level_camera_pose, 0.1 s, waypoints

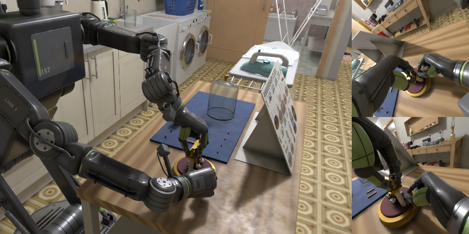R 111 552 680, 10 54 84, 98 -21 1, 0, tips 18 38 124, 16 57 126, 6 44 75, -10 40 66, -21 39 59. L 76 480 686, 0 100 0, -99 0 -15, 7, tips 15 -36 124, 24 -57 125, 6 -58 125, -10 -42 56, -22 -42 51. Base. Camera 596, 3 47 88, 100 -6 0
R528638420510554584598479501000t500500500i500500500m500500500r500500500l500500500 L519620422500600500401500485007t500500500i500500500m500500500r500500500l500500500 B500500500

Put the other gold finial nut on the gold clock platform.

R527641420510555583598479502006t481492500r500501500l500499500 L519621422500600500401500514000t500489496i499506498m500505498r501501501l501500501
